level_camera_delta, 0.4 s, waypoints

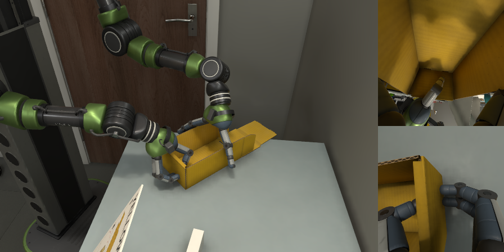R -38 635 593, 40 86 -32, -80 15 -59, 7, tips 0 -16 125, 12 6 128, -12 8 128. L 35 610 679, -37 88 -31, 68 3 -73, 126, tips 0 103 126, 12 -101 129, -12 -101 130. Base. Camera 1476, -1 61 80, 100 1 0

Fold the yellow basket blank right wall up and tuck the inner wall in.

R501496500508500489493t500510497i500488495m500484492 L498503499500500500500t500502497i500498498m500498499 B500500500
